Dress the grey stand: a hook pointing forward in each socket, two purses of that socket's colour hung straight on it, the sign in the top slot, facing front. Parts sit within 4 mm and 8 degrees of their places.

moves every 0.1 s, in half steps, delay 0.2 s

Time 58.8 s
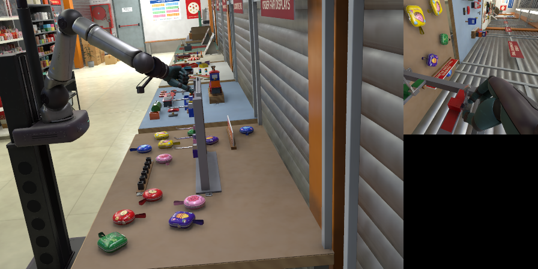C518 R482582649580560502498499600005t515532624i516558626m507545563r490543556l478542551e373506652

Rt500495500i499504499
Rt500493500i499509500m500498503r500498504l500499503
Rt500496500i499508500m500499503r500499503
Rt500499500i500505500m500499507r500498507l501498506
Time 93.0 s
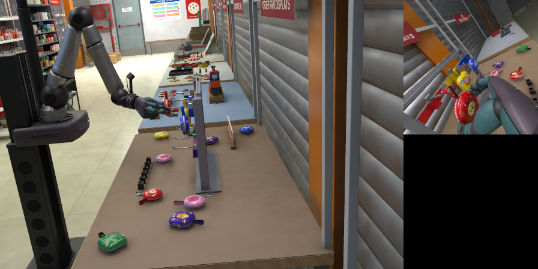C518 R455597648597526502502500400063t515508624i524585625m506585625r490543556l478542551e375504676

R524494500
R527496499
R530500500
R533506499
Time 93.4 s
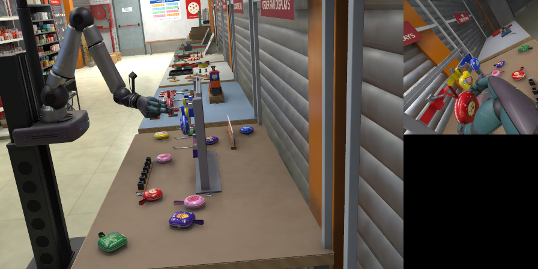C518 R458597648597526502502500400063t515508624i524585625m506585625r490543556l478542551e376505676

R533510499
R535510500
R537508501
R543506501500500496500
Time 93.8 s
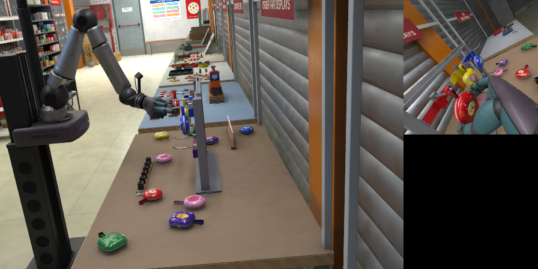C518 R465598648597526502502500400063t515508624i524585625m506585625r490543556l478542551e379507676

R543504501501500494500
R539504500500500491500
R524504500
R509504500
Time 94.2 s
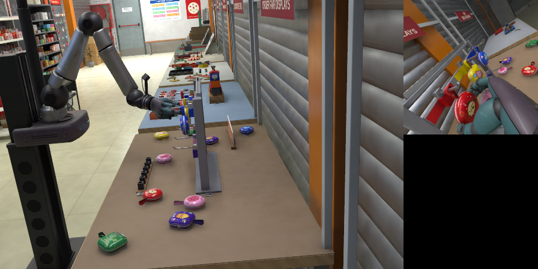C518 R472599648597524502502500400063t515508624i524585625m506585625r490543556l478542551e384510676

R500504500
R498504499t501512500i499493500m500495500
Rt500504500i500498500m500498500
Rt500499500i500501500m500501500
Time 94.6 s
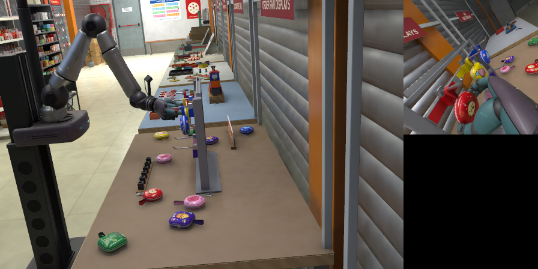C518 R475600648598522502502499400063t515508624i524586625m506585625r490543556l478542551e387512677

Rt500497500i500503500m500503500
Rt500495500i500505500m500505500
Rt500493500i500508500m500508500r500498503l501498502
Rt500495500i500505500r500499503l500499503
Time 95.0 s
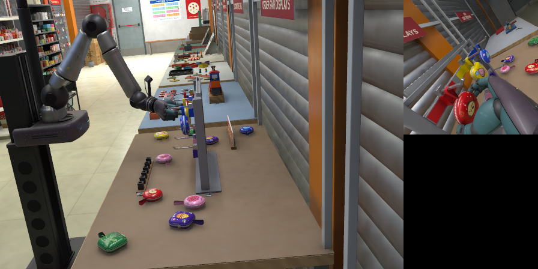C518 R475600648598522502502499400068t515505625i524588626m507587626r490543556l478542551e388513677

Rm500503500r500498506l501498506
Rr500499504l500500504
Rl500500502
Rr500500502l500500502
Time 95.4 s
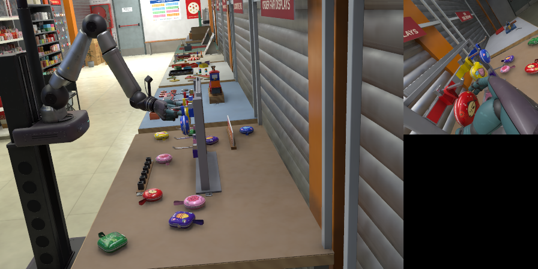C518 R475600648598522502502499400080t515499625i524594626m507594626r490541561l478540556e388513677

Rr500500502
Rr500500502
Rr500500502l501500501
R494498499r500500502
R472498499l501500501
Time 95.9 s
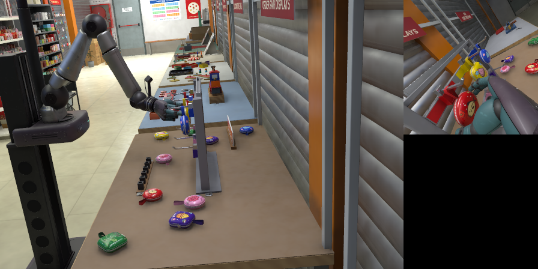C518 R475600648598522502502499400080t515499625i524594626m507594626r490541564l478540558e388513677

R448500499501502498500t500498500i499503500m500503500l500499501
R423518506502504495500
R414544517503508488500
R414578537509522480500
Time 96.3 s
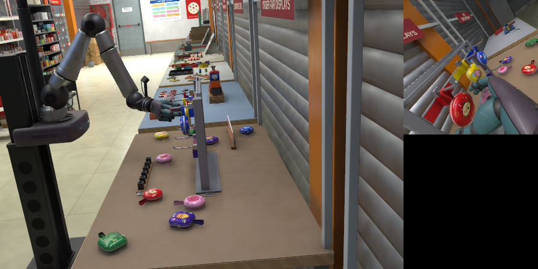C518 R469601648598521502502500400083t515498625i524596626m507595626r490541566l479539560e386512677

R422598553516538472500
R427606573529552478500
R432604586543558492500
R436594596552556510500
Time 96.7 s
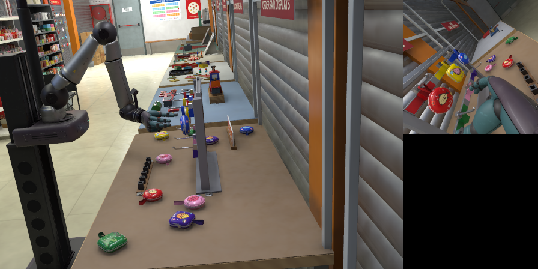C518 R455614655599510488487507401085t515497624i523597626m507597626r490541566l478539560e396521681

R444582602559550526500
R453570608562542538500
R460556611565536546500
R467544616564528552500
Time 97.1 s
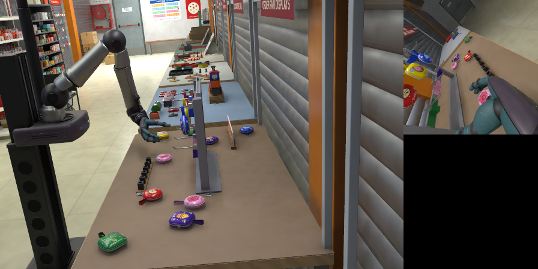C518 R444630670589524461455533417085t515497624i523597626m507597626r490541566l478539560e403530687

R472532619564524554500
R478520619562520558500e512510438
R485510618563516560500
R492502614562512562500
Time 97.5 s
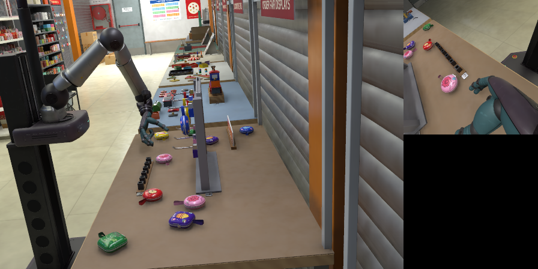C518 R437640691568563463430542442085t515497624i523597626m507597626r490541566l478539560e402528681

R497496612560510561500
R499490611560508563500
R503486608558504562500
R506486601554502561500
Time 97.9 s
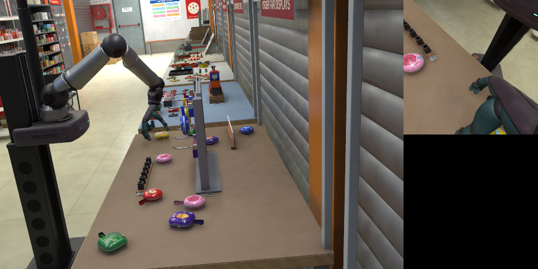C518 R434642712536592487412529462085t515497624i523597626m507597626r490541566l478539560e407533670

R507488593549500557500
R507498579538500543500
R504508565525500528500e528578521
R502510540e517552516
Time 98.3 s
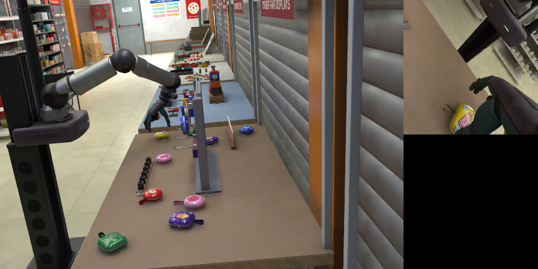C518 R433640731501599517405506469085t515497624i523597626m507597626r490541566l478539560e414549667

hold
R500500504
hold
hold
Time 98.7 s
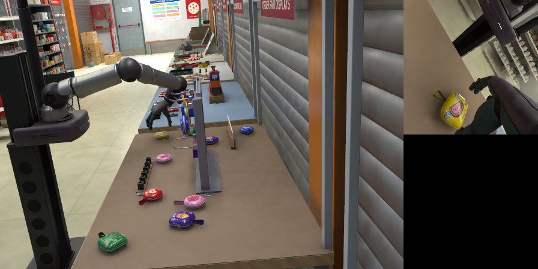C518 R434641738492597524405500469085t515497624i523597626m507597626r490541566l478539560e418559669

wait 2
R499522497
R499546497
R499562497
R498560499t500506500i500495500m500495500
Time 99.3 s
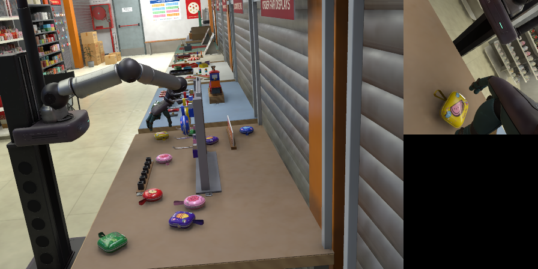C518 R434643738492597524405500469085t515497624i523597626m507597626r490541566l478539560e418559670

R499540497t500512500i500489500m500489500
R499522497502502501500i500489500m500489500
Rt500503500i500499500m500498499
Rt500514500i500494500m500495499r500500498l501501498
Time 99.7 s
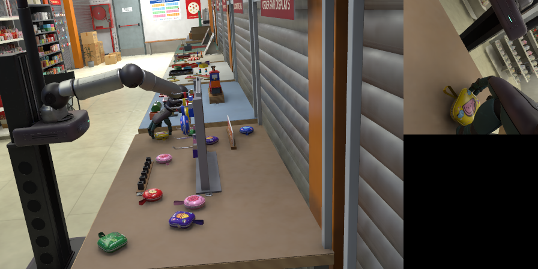C518 R434653738492597524405500469069t515505625i523589626m507589626r490541566l478539560e419565671

Rt502528497i499488500m499488498r500500497
Rt503535494i499483499m499484497l501500497
Rm499484497r500500497l501500497
R497494497i499481499m500481497r500500497
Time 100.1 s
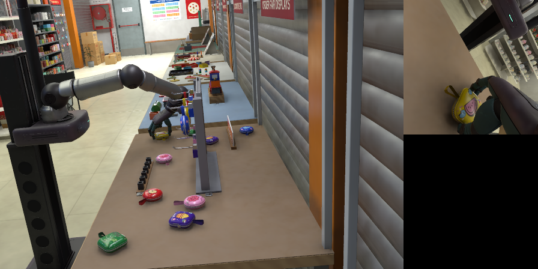C518 R434653738492597525405500470065t515508625i523588626m506588625r490541564l479540558e419566671

R499478488499498497500t502531495m500482498l500500498
R501458477496498494500t501528496i499483499m500484498r500500497l500500498
R506448446487492479500t501525496i499486499m500487498l500500498
R511450415478486464500t501522497i500488499m500488498r500501497l500501498
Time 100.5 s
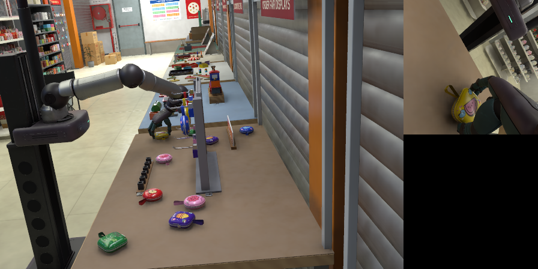C518 R434652737492597524405500469064t516508625i523587626m506587625r490540561l479539555e419565670

R513454390468480449500t501520498i500489500m500489499l500501498
R512458377463476440500t501519499i500490500m500491499r500501498
R513458370459474434500t500518499i499491500r500501498l500501499
R512456368458474436500l500501499
